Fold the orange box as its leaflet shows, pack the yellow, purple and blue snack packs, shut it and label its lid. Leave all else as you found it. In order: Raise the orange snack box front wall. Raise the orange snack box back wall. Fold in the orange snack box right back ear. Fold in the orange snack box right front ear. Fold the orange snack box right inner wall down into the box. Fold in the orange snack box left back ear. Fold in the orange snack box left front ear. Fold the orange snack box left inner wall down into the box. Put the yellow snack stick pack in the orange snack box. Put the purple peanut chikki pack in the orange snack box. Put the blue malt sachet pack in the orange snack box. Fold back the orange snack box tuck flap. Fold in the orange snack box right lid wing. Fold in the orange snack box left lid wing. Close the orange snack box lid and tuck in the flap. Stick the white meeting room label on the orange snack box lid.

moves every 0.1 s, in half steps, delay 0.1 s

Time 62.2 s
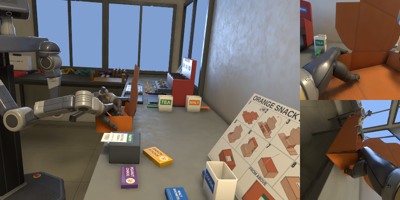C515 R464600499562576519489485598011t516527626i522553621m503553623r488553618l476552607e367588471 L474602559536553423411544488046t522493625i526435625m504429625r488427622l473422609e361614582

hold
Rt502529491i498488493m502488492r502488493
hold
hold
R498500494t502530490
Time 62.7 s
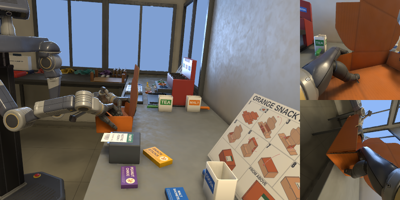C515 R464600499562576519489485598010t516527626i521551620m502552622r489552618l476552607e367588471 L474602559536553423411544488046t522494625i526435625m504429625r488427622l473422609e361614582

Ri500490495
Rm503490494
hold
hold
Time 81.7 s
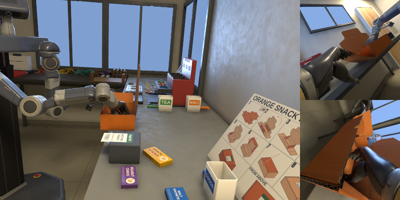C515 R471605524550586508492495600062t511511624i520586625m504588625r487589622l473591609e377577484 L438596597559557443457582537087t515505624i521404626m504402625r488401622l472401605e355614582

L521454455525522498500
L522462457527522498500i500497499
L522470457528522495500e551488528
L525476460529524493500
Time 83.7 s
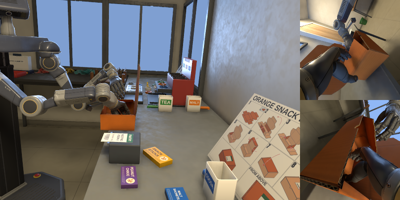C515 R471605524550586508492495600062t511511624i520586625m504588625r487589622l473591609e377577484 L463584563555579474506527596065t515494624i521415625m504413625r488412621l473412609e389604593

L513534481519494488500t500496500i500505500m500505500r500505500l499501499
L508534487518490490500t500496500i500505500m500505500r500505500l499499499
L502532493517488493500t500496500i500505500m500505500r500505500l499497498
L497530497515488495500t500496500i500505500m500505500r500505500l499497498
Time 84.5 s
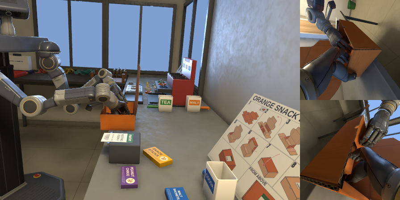C515 R471605524550586508492495600062t511511624i520586625m504588625r487589622l473591609e377577484 L465596560565576499496504600047t515485624i521421625m504425625r488424622l473416611e380609590

L497518503506496500500t500496500i501500500m500505500r500505500
L499512503504498501500t500496500m500505500r500505500
L499508503t500496500m501500500r500505500
L499506504t500496500r500505500
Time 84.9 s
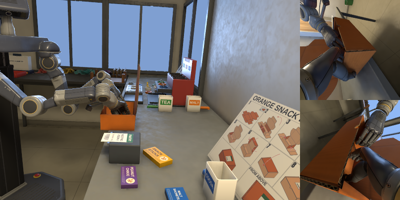C515 R471605524550586508492495600062t511511624i520586625m504588625r487589622l473591609e377577484 L465600561565576505493500600040t515481624i521421625m503430626r488430622l472410609e378610589

L499506504t500499500i500501500m500502500r499500500
L499506504t501496499i500503500m500504499r500498500
L499506504t501492498i500506500m500505499
L499504504t501491498m500505499
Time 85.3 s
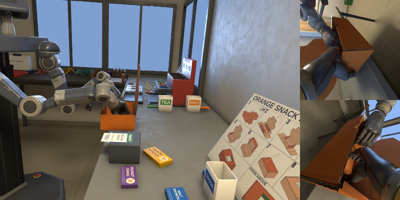C515 R471605524550586508492495600062t511511624i520586625m504588625r487589622l473591609e377577484 L465601562565576505493500600035t515477624i521423625m504430626r488432622l472410609e377610589

Lt501492498i500505499m500506499r500501500
Lt501495499r500502500
Lt501497500i500502500r500503500
Lt501497500
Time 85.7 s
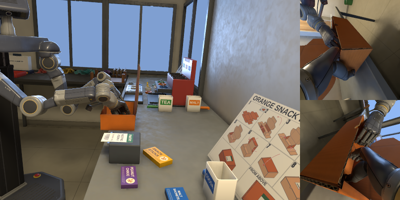C515 R471605524550586508492495600062t511511624i520586625m504588625r487589622l473591609e377577484 L465601562565576505493500600028t515473623i521427625m504433625r488433622l472410609e376610589

Lt501496500m501504499
Lt501495499i500501500m501505499r500501500
L499500498i500502500
Lm500505499r500501500
Lt501498500i500501500m500504499
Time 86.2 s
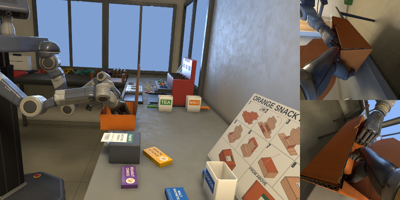C515 R471605524550586508492495600062t511511624i520586625m504588625r487589622l473591609e377577484 L465601562565576505493500600027t515473624i521428625m504433626r488435622l472410609e376610589

Lm500503499
hold
L498500501t502493499i500502500m500504499
L499500504498500501500t502487497i500505499m500505498
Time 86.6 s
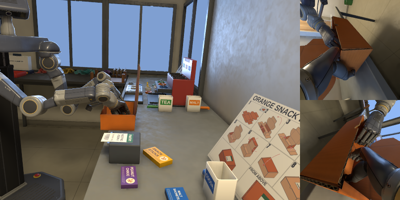C515 R471605524550586508492495600062t511511624i520586625m504588625r487589622l473591609e377577484 L465601562565576505493500600028t515474624i521428625m504434626r488436622l472410609e376610589

L498500507496500499500t503484496i500506499m500506498
L499500509494500500500t503483495i499508498m500508497l500501500
L499498509494498500500t503482494i499509498m500509497
L499498509491498499500t503480493i499511497m500511496l500501500
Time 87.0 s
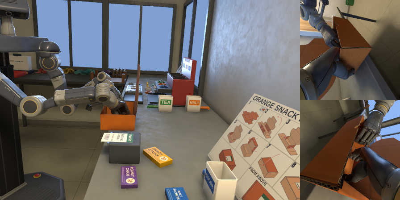C515 R471605524550586508492495600062t511511624i520586625m504588625r487589622l473591609e377577484 L464601564564576502493503600021t515468623i521431625m504434626r488436622l472411609e376611590

L499496509489500499500t504479491i500513496m501512495l500502501
L499494511489500499500t504476490i500515495m501514494l500503501
L499494509491498499500r500505498l500502501
Lt504476490i499516495m500517494l501500500
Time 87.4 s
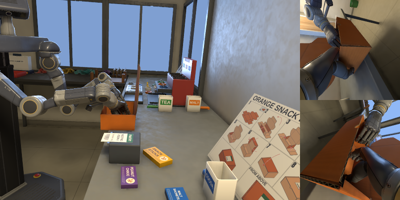C515 R471605524550586508492495600064t511509624i520588625m504588625r487589622l473591609e377577483 L464601565565576496493511599017t515465622i521432624m504434626r488435622l472413610e374611590

Lr500505498l500499500
Lt504477490l500498499
Lt504476490i499510498m501514495
hold
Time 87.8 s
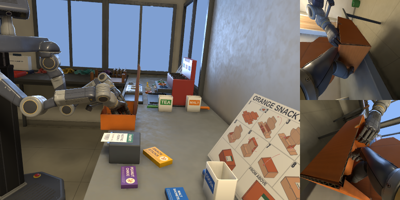C515 R471605524550586509492495600066t511507624i520588625m504588625r487589622l473591609e377577483 L464601565565576496492511599007t515462622i521440623m504440625r488438620l473413610e374611590

Lt504476490i500507498r500503500
L497494497t504476489i500508497m500513494
Lt503475489m500513494r500503499
L497494497m500514494r500504499
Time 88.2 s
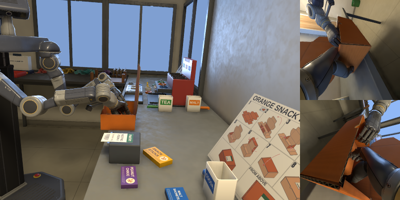C515 R471605524550586509492495599066t511507624i520588625m504588625r487589622l473591609e377577483 L464601565565576497492511599004t515461622i520442623m504442625r488440620l473415610e374611590

Li500507498
L497496499t504474488
Lt499495500i500511496m501509495r501510498l497495499
Lt502482494i500513494m502513493r501513494l494502501
Ll498514503
Lt502479493i499510495r501509495l499514503
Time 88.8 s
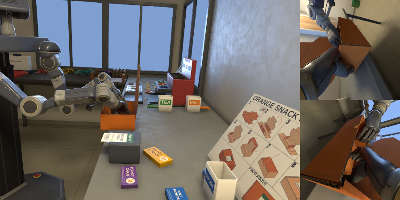C515 R471605524550586509492495600066t511507624i520588625m504588625r487589622l473591609e377577483 L464601565565576496493511599005t515464624i521445623m504444625r488443621l470413610e374611590

Ll500514502
Ll502513500
Ll503513500
Ll505512499
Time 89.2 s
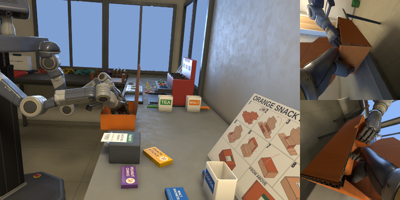C515 R471605524550586509492495600066t511507624i520588625m504588625r487589622l473591609e377577483 L464601565565576496493511599004t516464625i521445622m506444625r488443620l469432613e374611590

Lt502478492l505512498
Ll505512497
hold
Ll505511497
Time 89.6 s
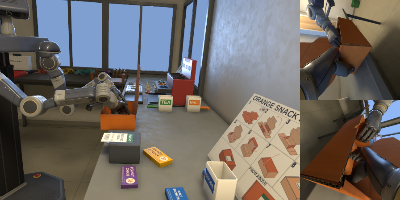C515 R471605524550586509492495600066t511508624i520588625m504588625r487589622l473591609e377577484 L464601565565576496493511599004t516464625i521445622m506445625r488444620l473443612e375611590

Ll506511496
L499498503t499496499i500492503m498498501r500497502l502505497
L498504501504498499500t499492497i500494502m498499500l498499497
L498512501510496499500t500487496i500497501m499501499r500498501
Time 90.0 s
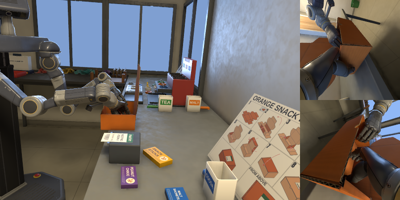C515 R471605524550586509492495600066t511508624i520588625m504588625r487589622l473591609e377577484 L464601565564576497493510599007t516465625i521443623m505444625r488442621l473443611e375611590

L497518497513496500500t500487496i500502500m500504498r500502499
L498522494513498500500t502489497m500506498r500502499l501503499
L501526496509500501500
L501530497t504489497r500501500l502502500
